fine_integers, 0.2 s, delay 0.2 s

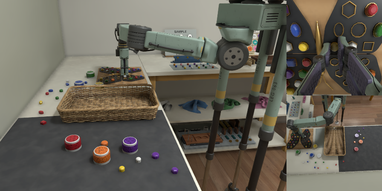R 460 -572 35, 0 0 -100, 28 96 0, 13. Base. Camera 868 635 437, -37 -84 -40, -92 40 0
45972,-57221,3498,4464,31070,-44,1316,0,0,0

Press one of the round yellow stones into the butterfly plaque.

45892,-57173,3298,4461,31047,88,2816,-2,2,0
